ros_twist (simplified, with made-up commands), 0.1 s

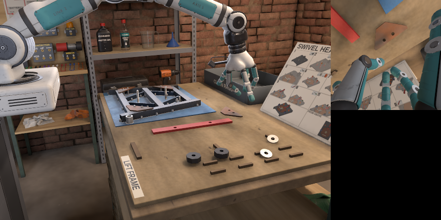R 816 -64 110, 21 1 -98, 98 2 21, 22, tips 0 -19 147, 113 -37 129, 11 15 147, -11 15 147, -108 -35 133. Base. Camera 256 -935 394, 27 91 -33, 95 -30 -4

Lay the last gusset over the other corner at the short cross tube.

twist: {linear: {x: -0.013, y: 0.095, z: -0.013}, angular: {x: -0.01, y: 0.56, z: 0.00}}
gripper: {position: 0.039}
thumb: {thumb_x: 0.000, thumb_y: -0.035, thumb_z: 0.000}
index: {index_x: 0.000, index_y: 0.000, index_z: 0.000}
middle: {middle_x: 0.024, middle_y: 0.027, middle_z: -0.001}
ring: {ring_x: -0.024, ring_y: 0.027, ring_z: 0.000}
little: {little_x: 0.000, little_y: 0.000, little_z: 0.000}
cmd_vel: {linear: {x: 0.000, y: 0.000}, angular: {z: 0.00}}
